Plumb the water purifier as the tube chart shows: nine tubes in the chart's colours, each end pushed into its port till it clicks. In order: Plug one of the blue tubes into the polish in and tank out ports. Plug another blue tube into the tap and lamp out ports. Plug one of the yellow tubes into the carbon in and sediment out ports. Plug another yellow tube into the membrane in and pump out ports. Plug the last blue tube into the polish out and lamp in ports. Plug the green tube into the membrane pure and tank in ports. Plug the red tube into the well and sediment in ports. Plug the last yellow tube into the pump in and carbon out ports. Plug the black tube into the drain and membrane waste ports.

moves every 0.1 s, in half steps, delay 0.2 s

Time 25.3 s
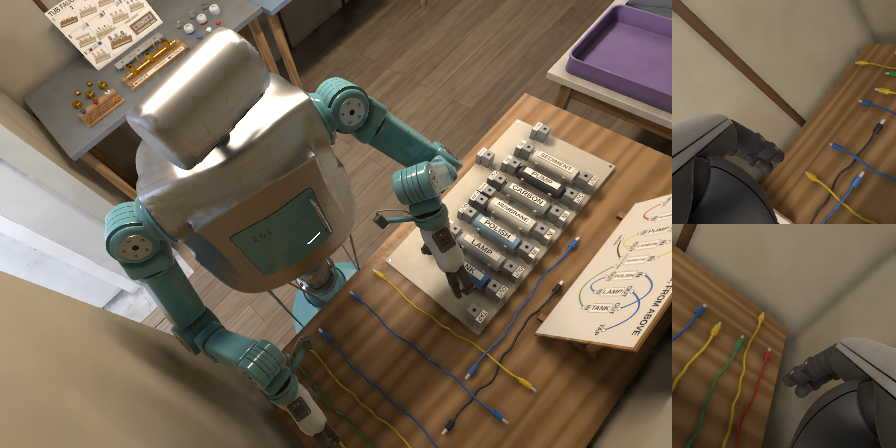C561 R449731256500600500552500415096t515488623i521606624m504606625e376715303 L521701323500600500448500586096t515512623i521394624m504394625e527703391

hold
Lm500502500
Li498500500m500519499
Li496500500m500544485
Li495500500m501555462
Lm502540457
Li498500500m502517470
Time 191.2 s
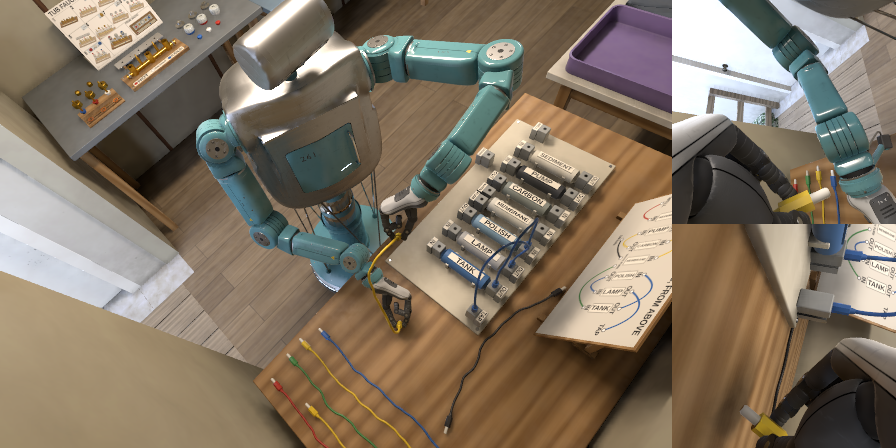C561 R494777315499557418600495495003t516534624i516559625m507545562e404745382 L499710350494588454599500487003t515465624i516440625m507455564e564666426

R502506499
R500502500
hold
hold
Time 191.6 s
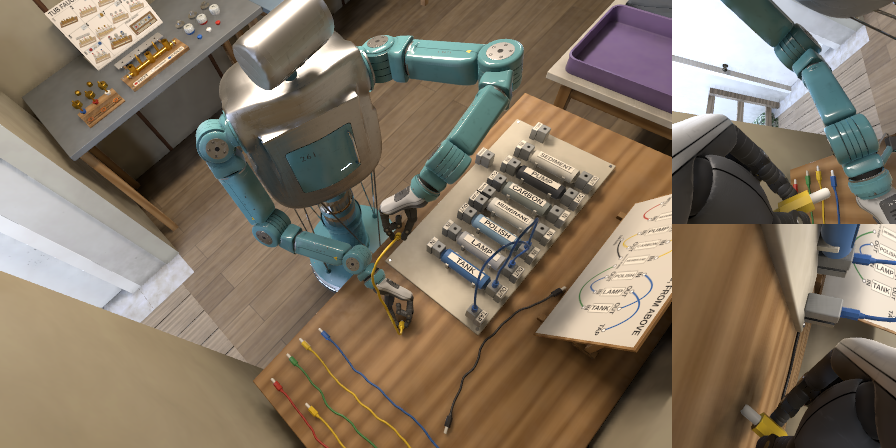C561 R495780315499557418600494495003t516534624i516559625m507545562e406746384 L499710350494589454599500487003t515465624i516440625m507455564e564666426

R500502500
hold
hold
R500500500503500501500t502514495i502487495
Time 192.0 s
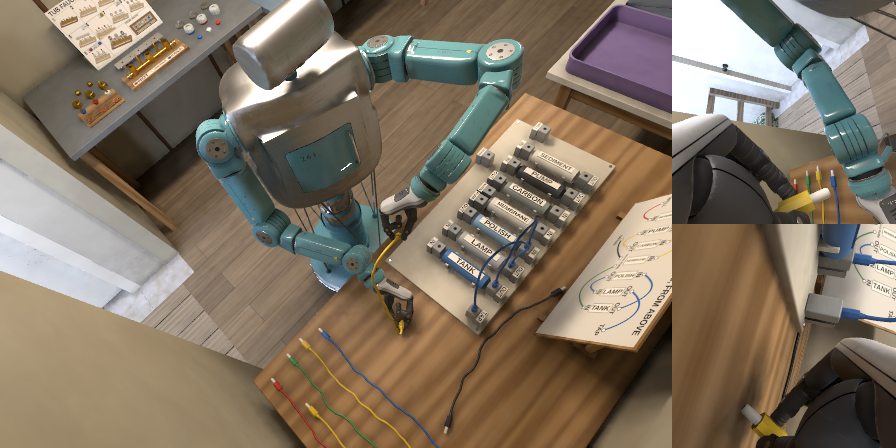C561 R495780315499557418600494495003t516534624i516559625m507545562e406746384 L499710350494589454599500487003t515465624i516440625m507455564e564666426

R500500500506500500500t501506498i501494498
R499498498516500499500t500499500i500501500
R497494499527500499500t500499500i500501500
R499492498534500501500t500498500i500502500
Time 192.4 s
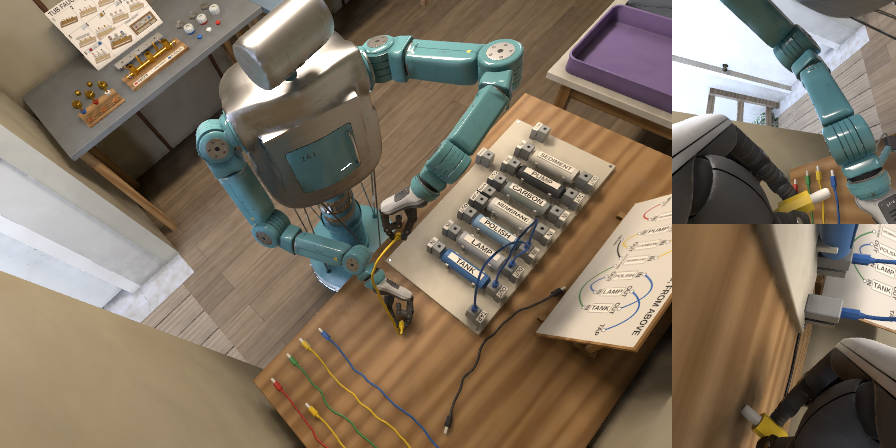C561 R495780315499560420600495495004t516533624i516560625m507545562e406745383 L499710350494589454599500487003t515465624i516440625m507455564e564666426

R500492500536498501500t500498500i500502500
R500494500530498501500t500494500i499507500m500499504
R500494500523500499500t500493500i499507500
R500498500513500500500i499506500m500499508
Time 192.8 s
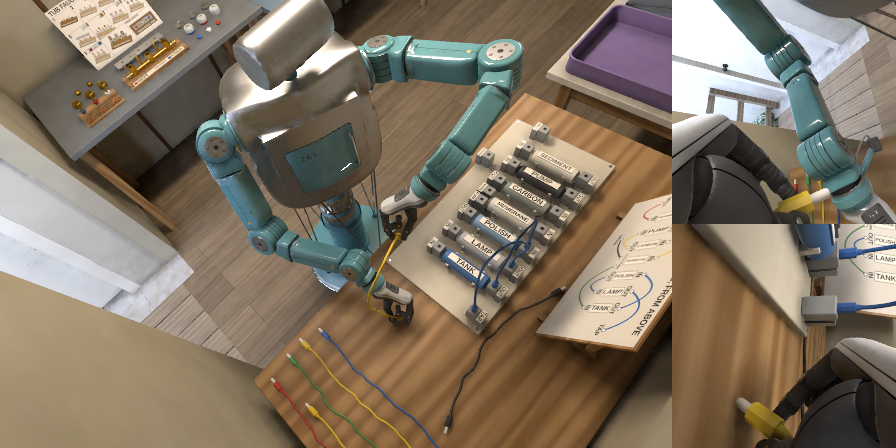C561 R495779316500577436600496495008t515531624i516562625m507545562e405742376 L499710350494589454599500487003t515465624i516440625m507455564e564666426

hold
R500500500m500500503
Rm500500502
Rm500500502
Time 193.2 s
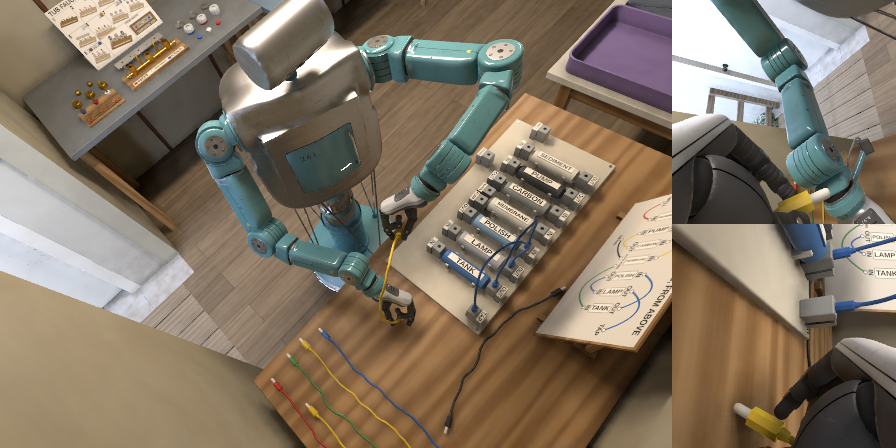C561 R495779316500582443600497495017t515525624i515569625m507543571e406740373 L499710350494589454599500487003t515465624i516440625m507455564e564666426

hold
Rm499500502
Rm499500502
hold
hold
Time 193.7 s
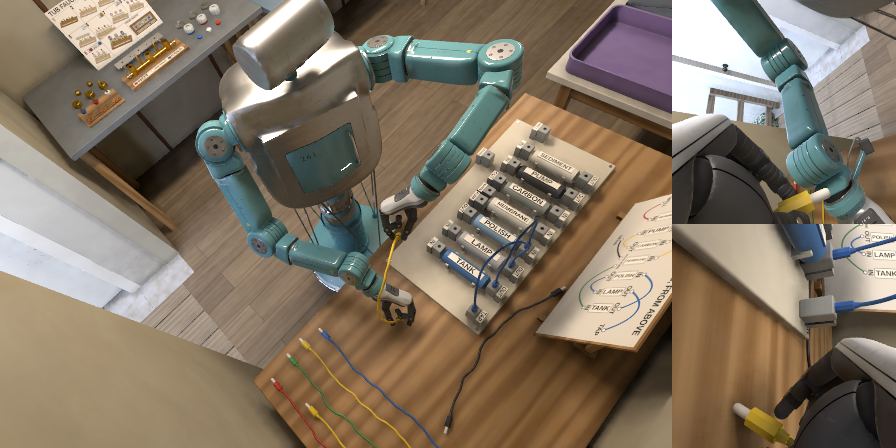C561 R495779316500582442600497495017t515524624i515570625m506543573e406740373 L499710350494589454599500487003t515465624i516440625m507455564e564666426

hold
hold
hold
hold
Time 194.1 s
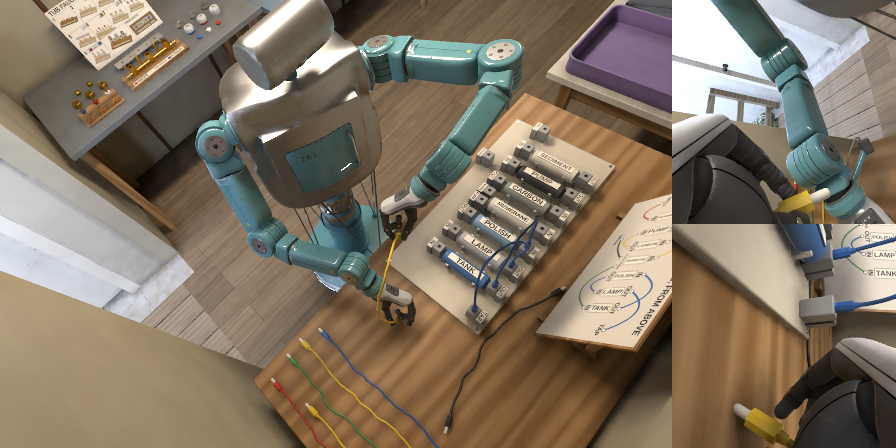C561 R495779316500582442600497495017t515524624i515570625m506543574e406740373 L499710350494589454599500487003t515465624i516440625m507455564e564666426

hold
hold
R499500503498502494500
R496500508496506489500
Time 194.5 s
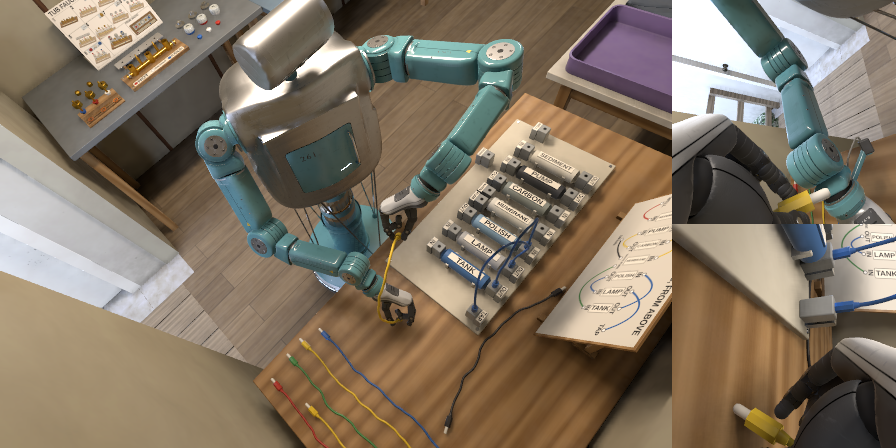C561 R495779316500582442600497495017t515524624i515570625m506543574e406740373 L499710350494589454599500487003t515465624i516440625m507455564e564666426

R493502511492510484500
R494500515489510478500
R494500515492508482500
R495500510494506487500
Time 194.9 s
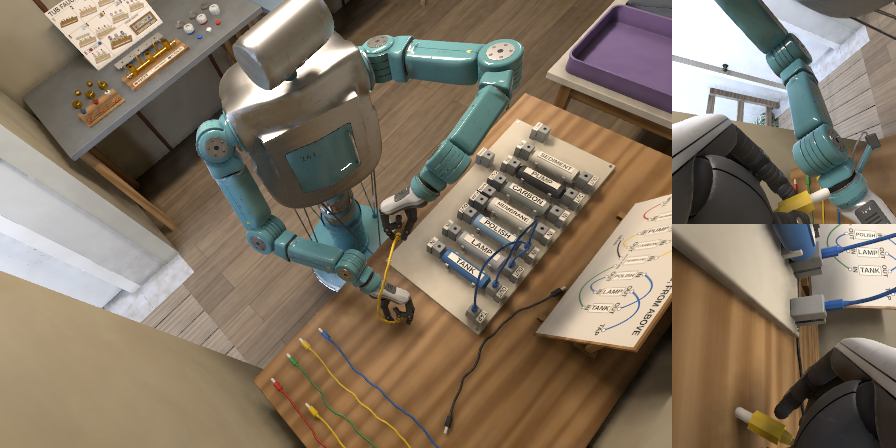C561 R494779318504579439599487490017t515524624i515570625m506543574e403743377 L499710350494589454599500487003t515465624i516440625m507455564e564666426

R497500505496504493500
hold
hold
hold
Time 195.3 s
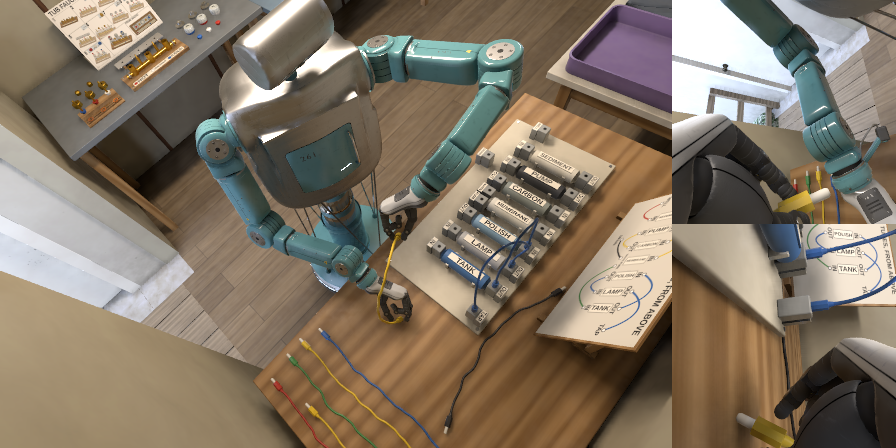C561 R493779320509576436597478487017t515524624i515570625m506543574e401746384 L499710350494589454599500487003t515465624i516440625m507455564e564666426

hold
R502502499
hold
hold
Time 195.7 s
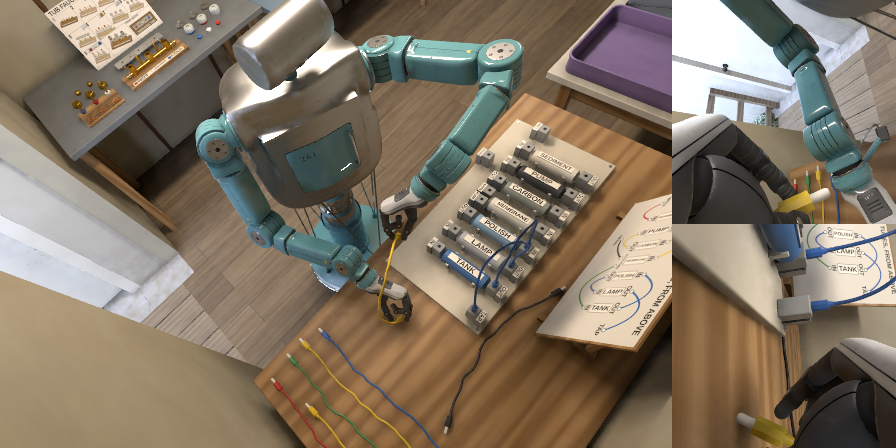C561 R493779320509576436597478487017t515524624i515570625m506543574e401747384 L499710350494589454599500487003t515465624i516440625m507455564e564666426

hold
R500500500503500497500t500504500i500495500 Lt503485495m500500499
R499500498504500494500
Rt500504500i500495500
Rt500504500i500494500
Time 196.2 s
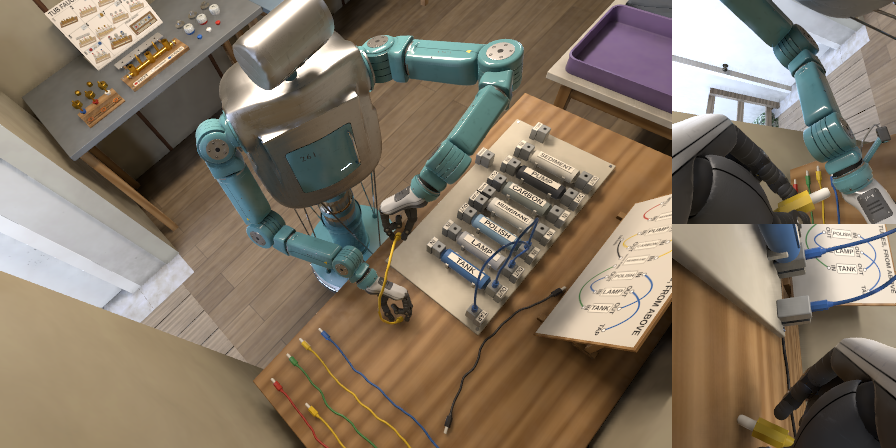C561 R494779319510577437596477487014t515526624i515568626m506543574e401746384 L499710350494589454599500487003t515465624i516440625m507455563e564666426

Rt500504500i500495500
Ri500494500
Rt500504500i501494500
Ri501494500
